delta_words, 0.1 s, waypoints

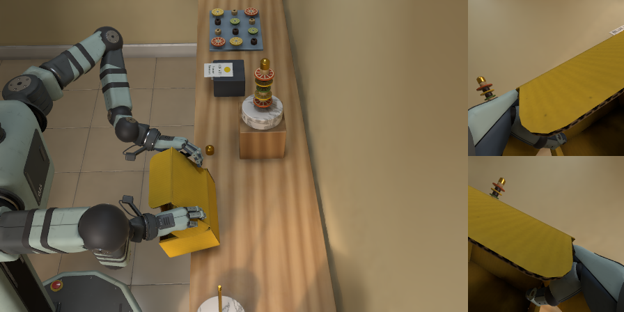R -107 1094 788, 45 76 47, 86 -52 1, 47, tips 13 9 105, 20 69 106, 5 69 106, -8 34 57. L -120 1090 958, 52 75 -41, -84 53 -11, 48, tips 13 -9 105, 20 -69 105, 5 -69 105, -8 -33 57. Base. Camera 1219, 0 74 68, 100 0 0

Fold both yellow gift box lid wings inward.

R right 4 down 4 away 6 tipaway 0 close 2t500502499i500500500m500500500r500498500 L right 1 down 4 near 3 tipaway 0 close 1t500499500i500500500m500500499r501501500 B500499500
